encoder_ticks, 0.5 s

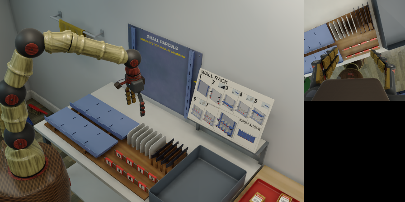R joints 4 4 15 97 2 60 -11, 572 -23 391, 8 3 -100, 11 -99 -2, 97. Torso joints 258. Camera 92 -1260 1425, 33 73 -60, 91 -41 1
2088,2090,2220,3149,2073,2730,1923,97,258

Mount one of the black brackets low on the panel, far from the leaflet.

2138,2188,2267,3102,2127,2574,1760,30,258
